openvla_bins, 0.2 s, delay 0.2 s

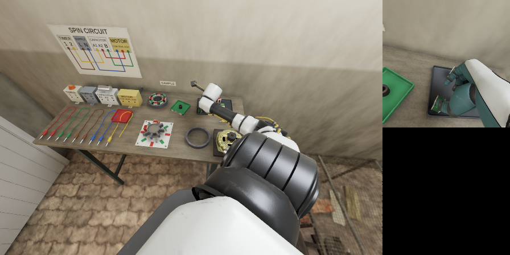R 65 -156 900, -32 48 82, 37 -73 57, 20, tips 15 23 124, 15 71 125, 7 43 74, -10 40 66, -21 39 60. Base. Head -49 52. Camera 685, 0 -61 -79

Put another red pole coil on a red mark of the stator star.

157 118 137 129 155 166 53 128 128 128 128 128 128 128 128 128 128 128 128 128 128 128 128 128 128 128 128
